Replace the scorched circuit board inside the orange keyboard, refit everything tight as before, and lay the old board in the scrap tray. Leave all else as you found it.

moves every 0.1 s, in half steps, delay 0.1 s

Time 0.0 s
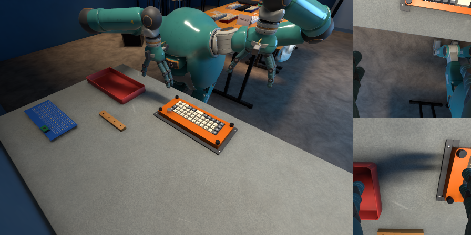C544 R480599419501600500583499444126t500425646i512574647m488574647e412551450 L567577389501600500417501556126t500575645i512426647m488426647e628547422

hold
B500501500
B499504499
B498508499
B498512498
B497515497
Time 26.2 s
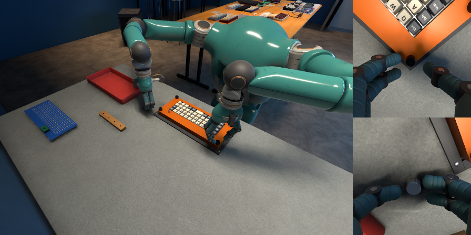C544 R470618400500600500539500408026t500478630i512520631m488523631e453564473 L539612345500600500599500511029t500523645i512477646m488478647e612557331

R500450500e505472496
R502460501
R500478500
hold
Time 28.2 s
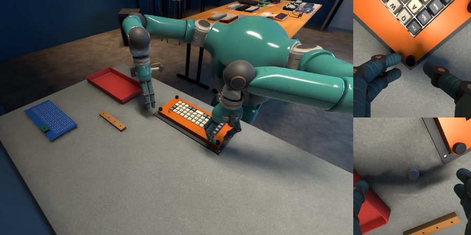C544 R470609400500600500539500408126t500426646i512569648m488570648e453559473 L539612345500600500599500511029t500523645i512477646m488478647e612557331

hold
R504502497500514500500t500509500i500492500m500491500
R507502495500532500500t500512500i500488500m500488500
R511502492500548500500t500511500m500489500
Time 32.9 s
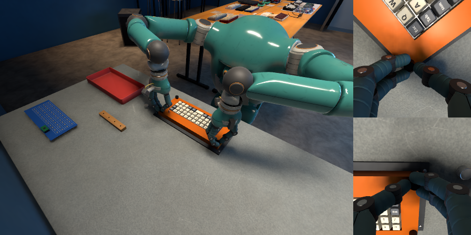C544 R487615388500600500412500548002t500490644i512505645m488512647e458558457 L540616345500600500596500528003t500510645i512490646m488490646e612558331

R501498503501428498500t500514494i500495498m500484494 L499498502500428500500t500482491m500514494
R499500502501454498500 L499500502500454500500
R499500502500484500500t500514493 Lt500481490i500513494
Lm500515493
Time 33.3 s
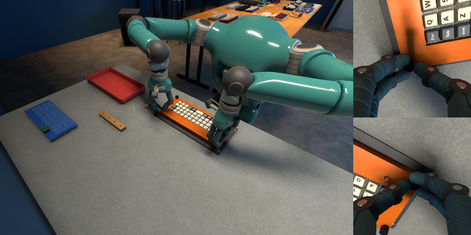C544 R487615388500600500400500510002t500490645i512505645m488512647e457559457 L540616345500600500577500563003t500510645i512489646m488490646e612558331

R500500500 Li500514494
R500500500500492500500t500513493i500496498m500486494e502494501 L498498499500492500500i500513494e499492502
R499500502500454500500t500512494i500497499m500488495e500494504 L498498499500452500500t500483492i500512495m500513495e496488503
R501500503501412498500t500510495i500498499m500489495 L497500501500412500500t500484492i500511495
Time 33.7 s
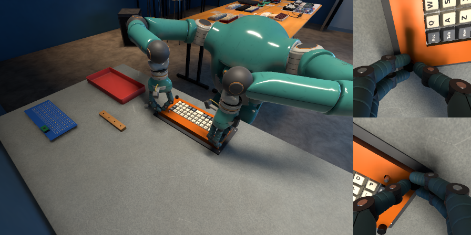C544 R487615388500600500400500501002t500490645i512505645m488512647e457558457 L539616345500600500572500569003t500510645i512490646m488490646e612557331

R501500503501392498500m500488495 L497500501500392500500t500485493i500510496m500512495
R498500504500390500500t500511494m500487494 L496500500500390500500t500486493i500509496m500511495
R498500504500390500500t500509496i500499500m500489496 L496500500501390498500t500486494m500510496e496488503
R499500502503390499500t500510496m500488496 L496500498500390500500t500487494i500508497
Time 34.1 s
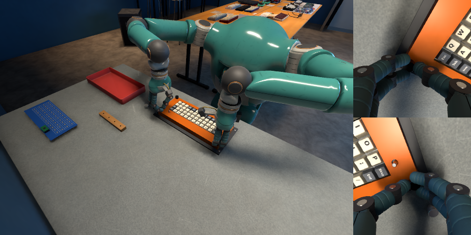C544 R487615389500600500430500429003t500489645i512505645m488512647e457561458 L539616345500600500500500600003t500510645i512489646m488490646e611556331

R497500501503390499500t500511495i500498500m500487495e498500499 L496500498500390500500
R497500501500388500500t500510496i500499500m500489496 L497500496500388500500
R497500501500388500500t500509496i500501500 L497500496500388500500e496490503
R497500501503390499500t500510495i500499499m500489495 L499500497498390499500
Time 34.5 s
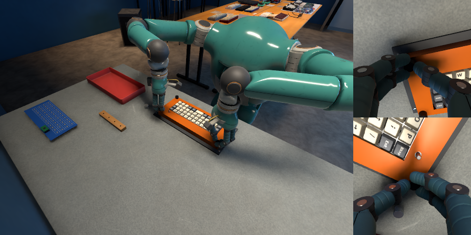C544 R486615389500600500506500400003t500489645i512505645m488512647e457561458 L538616345500600500426500567003t500510645i512489646m488490646e611554332

R498500499503390499500t500509496i500501500m500490496 L500500496500390500500i500508497m500509496
R498500499500390500500t500510495i500499500m500488495 L500500496501390498500e501488503
R498500499500388500500t500512495i500498500 L502500496501390498500i500507497
R497500496503390499500t500510495i500499500 L502500496500390500500
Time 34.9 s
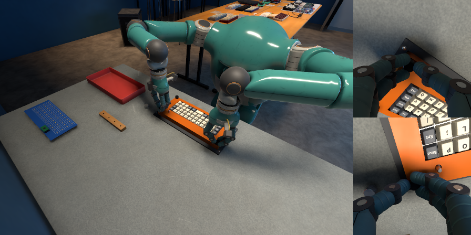C544 R486615389500600500578500437003t500489645i512506645m488512647e456563458 L538616344500600500401500490004t500510645i512489646m488490646e611552332

R499500497503388499500t500508496i500501500m500490496e502500496 L502500496500388500500
R499500497500388500500t500510496i500501500m500489496 L504500497498390499500
R499500497500388500500t500511495i500499500m500488495 L504500497498388499500
R502500496500390500500t500510496i500500501m500489496 L505500498500388500500
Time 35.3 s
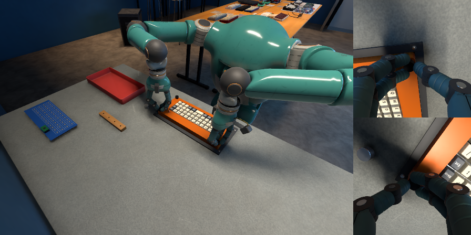C544 R485615389500600500599500517003t500489645i512506645m488512647e456564458 L538616344500600500441500419004t500510645i512489646m488490646e611550333

R502500496503390499500t500508496i500501501m500490496 L504500500500388500500e503490504
R502500496503388499500t500510496i500501500m500489496e502504492 L504500500501390498500
R504500497500388500500t500511495i500499499m500488495 L504500500500390500500
R504500497500388500500t500512494i500498499m500487494 L504500502500388500500e503486504
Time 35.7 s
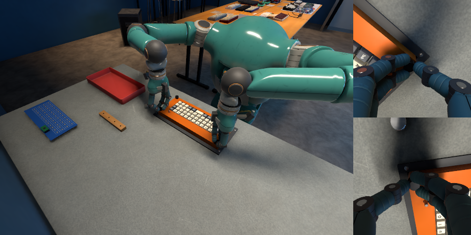C544 R485615388500600501562499579003t500489645i512506646m488512647e457566457 L539616343500600500511500401003t500510645i512489646m488490646e612548333

R504500497500388500500 L504500502500388500500
R503500499501396498500 L503500504500398500500
R503500499500436500500 L501500503500436500500
R502500501500478500500t500510496i500500501m500488495 L500500500500478500500
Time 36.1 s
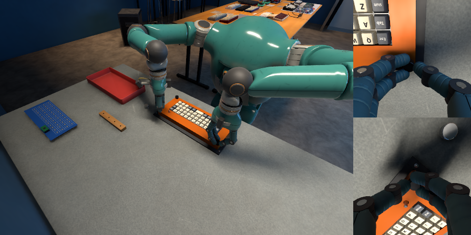C544 R486615388501600500479500598003t500489644i512506645m488512646e457567456 L539616344500600500583500445004t500510645i512489646m488489646e612545334

Rt500508497i500501501m500489496 L500500500500496500500
Rt500510496i500499500m500488495
Rt500508497m500491497 Lt500491496i500506498m500508497
R502498501500506500500t500503499i500499500m500497499 L500498500500506500500t500497499i500502499m500503499
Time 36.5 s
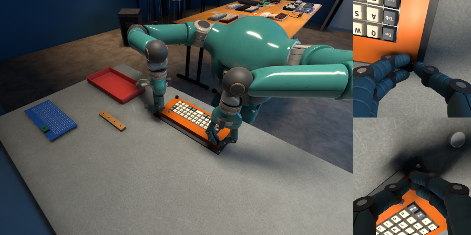C544 R486615388500600500474500597003t500489645i512506646m488512647e457567456 L539616344500600500586500449004t500510645i512489646m488489646e612545334

R500498500500518500500t500499500i500501500m500501500e501492498 L500498500500518500500t500501500i500499500m500499500
R499498502500556500500t500498500i500503500m500502500 L498498499500554500500t500502500i500498500m500498500e497498501
R499496502499596502500t500497500i500504500m500503500 L498496499500594500500t500503500i500497500m500496500
R501498503499614502500t500497499i500506500m500503499 L496498498500612500500t500503500i500497500
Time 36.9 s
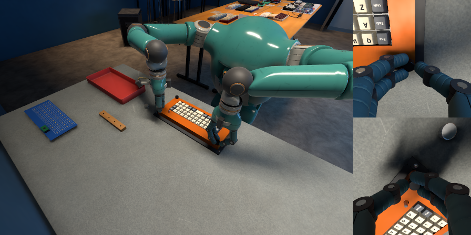C544 R485614388500600500514500599007t500487645i512507645m488515647e457565457 L539615344500600500559500419009t500513645i512486647m488487647e612546334

R501500503500618500500m500502499 L496500498500616500500m500497500
R499500502498616499500t500499500i500505501m500500499e500492504 L496500498500614500500e499510497
R499500502497618501500 L497500501500616500500t500502500i500500499m500499500
R501500503499616502500m500499500 L496500503500614500500i500501500
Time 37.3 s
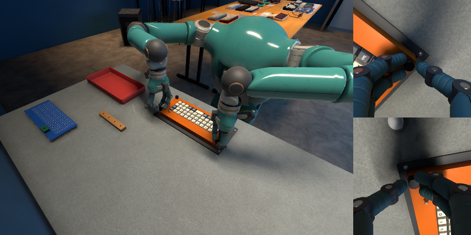C544 R486614388500600500586500551013t500485645i512512646m488516646e457564457 L538615344500600500476500403013t500515645i512485646m488484647e611549333

R501500503500616500500i500500501e501492503 L497500501500616500500t500502500i500500501e496510498
R501500503498616499500t500499500i500503500 L496500503502616501500i500499501
R501500503497618501500 L498500504500616500500
R502500501500616500500i500503500e500492500 L498500504500614500500e496508498
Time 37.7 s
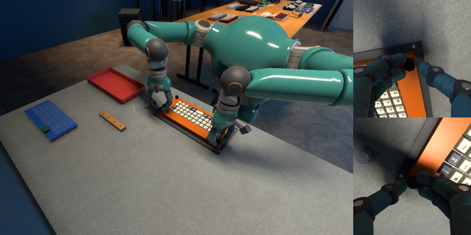C544 R486614389500600500594500466014t500484645i512514646m488516646e456563458 L538615344500600500410500457015t500517645i512484647m488484647e611552332

R502500501500616500500t500499500 L498500504500614500500
R502500501499616502500 L501500503500616500500
R503500499497616501500e502492501 L503502504500616500500e498506499
R503500499498616499500 L501500503502614501500
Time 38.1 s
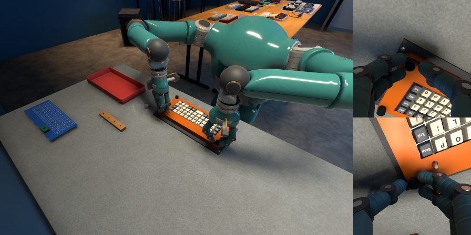C544 R486614389499600500533500406015t500483645i512515646m488516646e457562458 L538615345500600500409500542015t500517645i512484647m488484647e610553332

R503500499498616499500 L501500503502614501500
R503500499500618500500e501492498 L504500502500616500500
R504500497500616500500 L504500502500614500500
R501500498499616502500 L504500500500616500500e505504498
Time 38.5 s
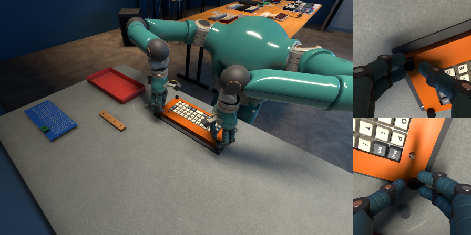C544 R487614389500600500448500414015t500483645i512515646m488516646e457560457 L538615345500600500473500596015t500517645i512484647m488484647e611556331

R501500498499618502500 L503500499502616501500
R501500498497616501500e503488499 L503498499502614501500
R499500497497616501500 L503500499500616500500
R499500497498618499500 L503500499499616502500
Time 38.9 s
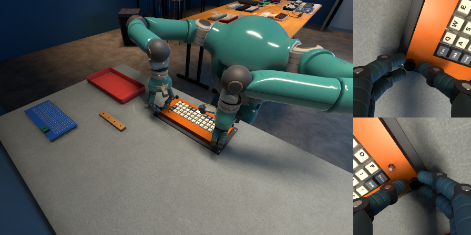C544 R487614388500600500401500486016t500483645i512515646m488516646e457558457 L539615345500600500557500582015t500517645i512484647m488484647e612557331

R499502497498618499500e503490499 L503502499500616500500e503504499
R498502499500616500500 L502504496500614500500
R498502499499608502500 L500502496500608500500
R498502499500568500500 L499502497500568500500
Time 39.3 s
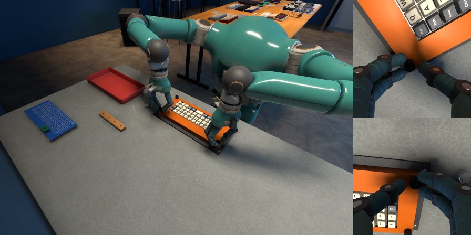C544 R487614388500600500425500566016t500483645i512515646m488516646e458557457 L540615344500600500599500511015t500517645i512484647m488484647e612559330

R500502500500522500500
L500500500500504500500
R500500500500500500500
hold
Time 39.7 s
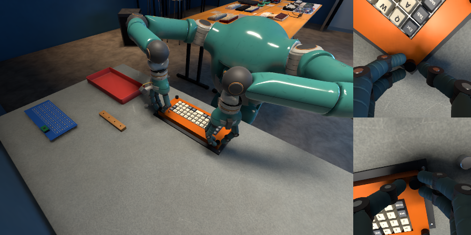C544 R487615388500600500432500574016t500483645i512515646m488516646e458557457 L539616344500600500600500500015t500517645i512484647m488484647e612559330

Rt500503500i500497500m500497500 Lt500496500i500505500m500504500
Rt500504500i500496500m500496500 Lt500495500i500506500m500505500
Ri500496500m500496500 Lm500505500
Rt500504500i500496500m500495500 Lt500495500i500506499m500505500
Rt500504500i500501500m500501500 Lt500499500i500502499m500501500
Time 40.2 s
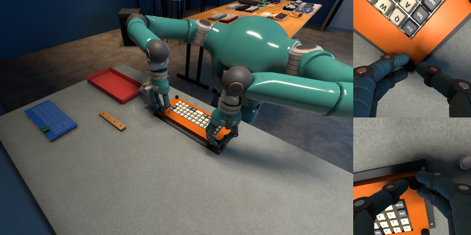C544 R486615388500600500432500574009t500487645i512512647m488513647e458557457 L539616344500600500600500501008t500513646i512488647m488488647e612559330

Rt500499500i500499500m500499500 Lt500496498i500505498m500503498
Rt500503498i500496498m500496498 Lt500492496i500507497m500506497
Rt500507497i500492497m500492497 Lt500489495i500510496m500508496
R500500500500492500500t500510496i500491497m500491497 L500500500500492500500
R502500501500450500500 L499500502500450500500
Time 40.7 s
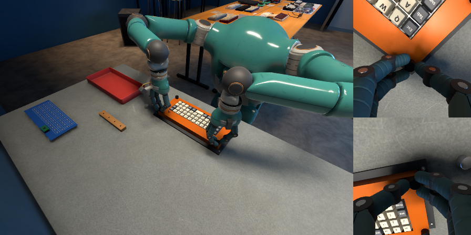C544 R486615388500600500431500572006t500489645i512511646m488512646e458557457 L539616344500600500600500503005t500512645i512489647m488490646e612559330

R503500504500406500500e499502502 L501500503500406500500m500507498e501486503
R501500503500386500500t500509496m500492497 L498498504500388500500
R501500503503384499500 L498498504500384500500
R501500503503384499500 L497500501500384500500
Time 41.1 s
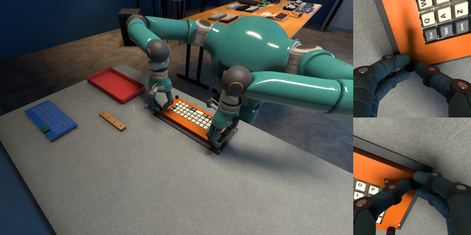C544 R487615388500600500400500502005t500489645i512510646m488511646e457558457 L539616345500600500569500572005t500511645i512490647m488490646e612557331

R498500504500382500500e498504504 L497500501500382500500
R498500504500382500500 L497500501500382500500
R496500503501382498500 L497500501500384500500
R497500501503382499500 L497500501500384500500e496490503
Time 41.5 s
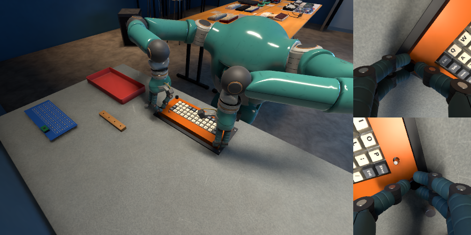C544 R487615389500600500436500423005t500489645i512510646m488511646e457560458 L539616345500600500488500599005t500511645i512490647m488490646e611556331

R496500500502384501500e498500499 L496500498500384500500
R496500500500384500500 L496500498500384500500
R496500498501382498500 L496500498500384500500
R496500498503382499500 L499500497500384500500e498486504
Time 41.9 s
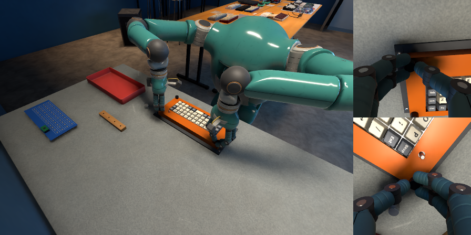C544 R486615389500600500508500400005t500489645i512509646m488511646e457561458 L538616345500600500422500562004t500511645i512490647m488490646e611555331

R497500496500384500500 L499500497500384500500
R497500496500382500500e499502502 L499500497500382500500
R497500496500382500500 L499500497500384500500
R498500495503382499500 L500500496500382500500
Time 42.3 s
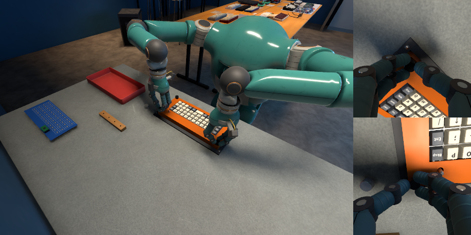C544 R485615389500600500588500453005t500489645i512509646m488511646e456563458 L538616344500600500405500469004t500511645i512490647m488490646e611551332

R500500496503384499500 L502500496500384500500
R500500496500382500500 L502500496500382500500e503486504
R501500494500382500500e500500500 L504500497500384500500
R503500495500382500500 L503500499500384500500
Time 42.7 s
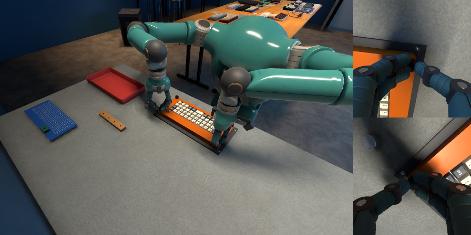C544 R485614388500600500592500539005t500489645i512510646m488511646e457564457 L538616344500600500464500407004t500511645i512490647m488490646e611549333

R503500495501384498500 L503500499501384498500
R504500497501384498500 L503500499501384498500
R504500497500382500500 L503500499500384500500
R505500498502382501500e502500496 L504500502500384500500e502486505
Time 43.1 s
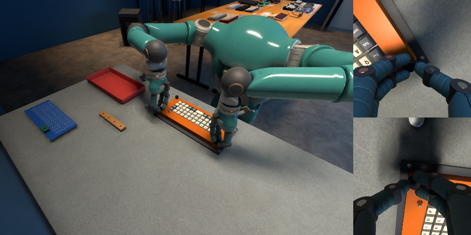C544 R486614388500600500527500596005t500489645i512510646m488511646e457566456 L539616344500600500549500413004t500511645i512490647m488490646e612547333

R505500498502392501500 L504500502498392499500
R503500499500432500500 L502500501498432499500
L500500500500476500500
R500500500500496500500
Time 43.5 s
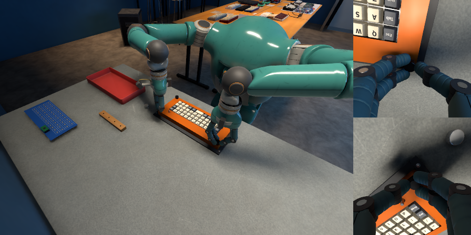C544 R486614388500600500476500597005t500489645i512510646m488511646e457566456 L539615344500600500586500449004t500511645i512490647m488490646e612545334

hold
hold
R501500498500502500500t500507497i500495498m500494498 Lt500493497i500506498m500505498
R501498498500506500500t500502499i500498499m500498499 L501498498500506500500t500497499i500502499m500502499
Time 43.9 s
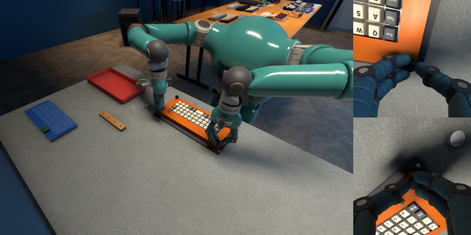C544 R486614388500600500476500597005t500489645i512510646m488511646e457566456 L539616344500600500586500449005t500511645i512490647m488490646e612545334

R500498500500516500500t500499500i500501500m500501500 L501498498500516500500t500501500i500499500m500499500
R500498500500556500500t500498500i500502500m500502500 L498498499500554500500t500502500i500498500m500498500
R498496499498596499500t500497500i500503500m500503500e500494500 L498496499500594500500t500504500i500497500m500497500
R497496501498612499500t500497500i500503500 L498498499500614500500t500504500m500496500e496508498
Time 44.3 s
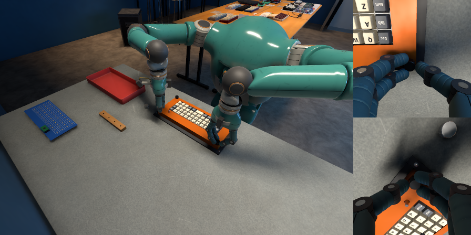C544 R486614387500600500516500599009t500487645i512512646m488514647e457566456 L539615344500600500560500420010t500514645i512486647m488488647e612547333

R499498502499616502500t500498500 L498498499500616500500i500498499
R497500501499616502500 L496498500502614501500t500501500m500498500
R496504503500616500500 L498504499500616500500e497514496
R496500503498616499500 L497502501500616500500i500499500m500499500
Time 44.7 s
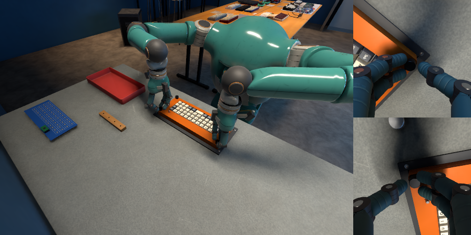C544 R485614388500600500587500550013t500485645i512514646m488515647e457565457 L539615344500600500476500403014t500516645i512485646m488485647e612549333

R498500504497616501500e500490504 L496500503500614500500e498504499
R498500504499616502500 L496500503500616500500t500501500
R501498503500616500500 L498500504500616500500
R501500503498616499500e500490504 L499500502502616501500
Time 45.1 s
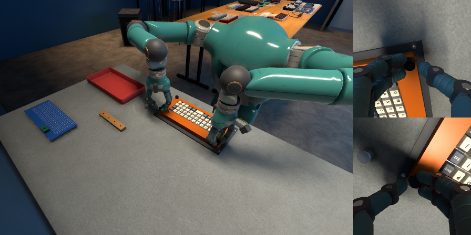C544 R485614389500600500594500465013t500485645i512514646m488515647e457563458 L538615344500600500410500457015t500517645i512484646m488484647e611551332

R501500503497616501500i500500499 L499500502502614501500
R501500503500616500500 L500500504500614500500
R504502502500616500500e500494500 L503502504500616500500
R503500499499618502500 L501500503499618502500e503506499
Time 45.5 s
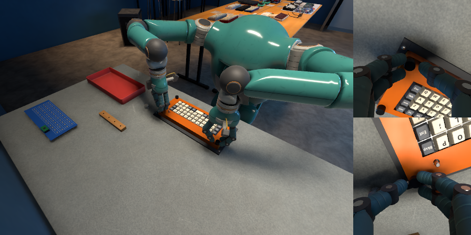C544 R485614389500600500533500406013t500485645i512514646m488515647e457561458 L538615345500600500409500541016t500517645i512484646m488484647e611554332

R504500502498616499500 L502500501499616502500
R502498501498616499500i500500501e499492502 L502496501500614500500
R503500499499616502500t500499500i500501501 L504500502500614500500
R504500497499616502500 L504502502502614501500
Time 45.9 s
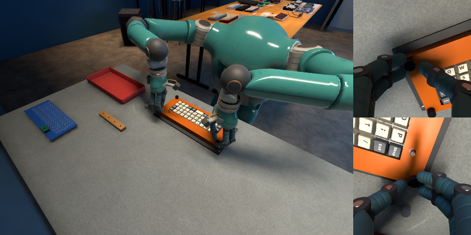C544 R486614389500600500448500414013t500485645i512515646m488515647e457560458 L538615345500600500473500596016t500517645i512484646m488484647e611555331

R504502497498616499500t500498501e503490499 L504502500501616498500
R502500496498616499500i500501500 L503500499500616500500
R501498498499616502500 L503500499502616501500e503504499
R501500498499616502500 L504500497500616500500
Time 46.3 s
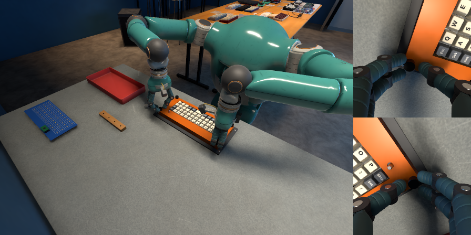C544 R487614389500600500401500486016t500483646i512515646m488515647e457558458 L539615345500600500557500582016t500517645i512484646m488484647e612557331

R500500496498616499500e504488497 L502498496499616502500
R499502497498616499500m500501500 L499502497500614500500
R499504497499608502500 L499504497500606500500e498508499
R498502499500568500500 L500502500500568500500
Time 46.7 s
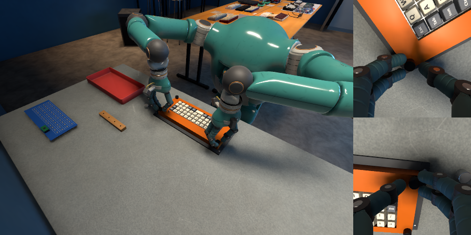C544 R486614388500600500425500566016t500483646i512516646m488516647e458556457 L539615345500600500599500511016t500517645i512484646m488484647e612559330

L501502498500524500500
R500500500 L500500500
hold
hold
hold
